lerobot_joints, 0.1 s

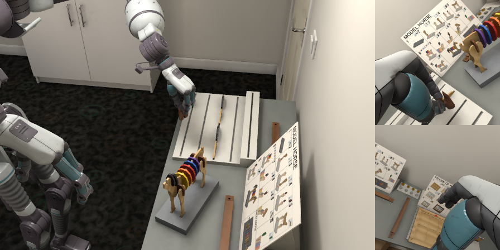R joints 79 78 -41 110 78 -86 28, 599 -478 533, 0 0 -100, 100 0 0, 119, tips 21 -14 152, 30 130 154, 6 130 155. L joints 93 64 -104 119 40 -47 60, 637 230 191, 10 -2 -99, -95 28 -10, 0, tips 21 -47 152, 25 -68 154, 9 -55 78. Torso joints 561. Base. Camera 1033 -919 1152, -24 72 -65, 95 30 -2
{"right_j1.pos": 78.8, "right_j2.pos": 77.7, "right_j3.pos": -41.4, "right_j4.pos": 109.8, "right_j5.pos": 77.7, "right_j6.pos": -86.2, "right_j7.pos": 27.7, "right_grip.pos": 100, "right_thumb_x.pos": 21.3, "right_thumb_y.pos": -13.6, "right_thumb_z.pos": 151.9, "right_index_x.pos": 29.9, "right_index_y.pos": 129.6, "right_index_z.pos": 153.6, "right_middle_x.pos": 5.8, "right_middle_y.pos": 130.3, "right_middle_z.pos": 154.5, "left_j1.pos": 92.8, "left_j2.pos": 63.8, "left_j3.pos": -103.6, "left_j4.pos": 119.1, "left_j5.pos": 40.2, "left_j6.pos": -46.7, "left_j7.pos": 60.3, "left_grip.pos": 0, "left_thumb_x.pos": 21.5, "left_thumb_y.pos": -47.0, "left_thumb_z.pos": 152.4, "left_index_x.pos": 24.7, "left_index_y.pos": -67.7, "left_index_z.pos": 154.5, "left_middle_x.pos": 8.8, "left_middle_y.pos": -55.4, "left_middle_z.pos": 78.4, "t1.pos": 560.8, "forward.pos": 0.0, "left.pos": 0.0, "turn_left.pos": 0.0}

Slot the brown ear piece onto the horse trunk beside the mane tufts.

{"right_j1.pos": 78.9, "right_j2.pos": 77.8, "right_j3.pos": -41.3, "right_j4.pos": 109.9, "right_j5.pos": 77.8, "right_j6.pos": -86.1, "right_j7.pos": 27.7, "right_grip.pos": 100, "right_thumb_x.pos": 21.2, "right_thumb_y.pos": -13.5, "right_thumb_z.pos": 151.9, "right_index_x.pos": 30.0, "right_index_y.pos": 129.5, "right_index_z.pos": 153.6, "right_middle_x.pos": 5.7, "right_middle_y.pos": 130.2, "right_middle_z.pos": 154.5, "left_j1.pos": 97.3, "left_j2.pos": 59.6, "left_j3.pos": -105.2, "left_j4.pos": 116.7, "left_j5.pos": 51.2, "left_j6.pos": -40.6, "left_j7.pos": 46.7, "left_grip.pos": 0, "left_thumb_x.pos": 23.2, "left_thumb_y.pos": -59.6, "left_thumb_z.pos": 148.2, "left_index_x.pos": 26.5, "left_index_y.pos": -55.9, "left_index_z.pos": 150.1, "left_middle_x.pos": 8.8, "left_middle_y.pos": -55.4, "left_middle_z.pos": 78.2, "t1.pos": 560.2, "forward.pos": 0.0, "left.pos": 0.0, "turn_left.pos": 0.0}
